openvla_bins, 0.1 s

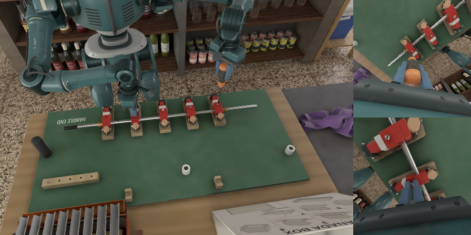R -164 -22 988, 0 62 79, -5 79 -61, 8. L 164 -154 900, 1 62 79, -71 -55 44, 29. Base. Camera 1655, 0 -62 -79

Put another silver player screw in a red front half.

128 128 128 128 155 163 0 128 128 128 128 102 95 0 128 128 128
